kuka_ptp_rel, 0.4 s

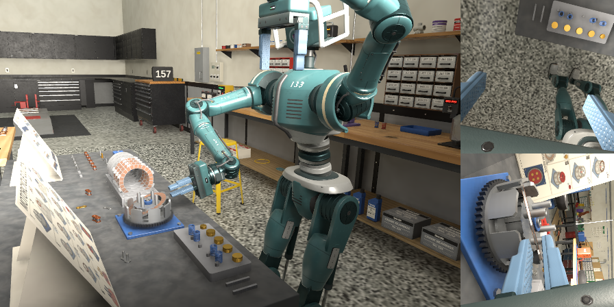R joints 79 8 -122 98 -2 -89 31, 538 4 974, 97 2 -24, 24 1 97, 12. L joints -22 137 35 67 130 -108 8, 435 408 1360, 0 0 -100, 0 -100 0, 110. Torso joints 476. Base. Camera 878 1043 1355, -45 -86 -23, -89 46 1

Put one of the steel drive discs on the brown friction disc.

R: PTP_REL {A1 1.19, A2 0.19, A3 0.97, A4 0.69, A5 1.63, A6 -0.06, A7 -0.57}
L: PTP_REL {A1 -0.02, A2 -0.04, A3 -0.01, A4 0.06, A5 -0.02, A6 0.05, A7 0.01}
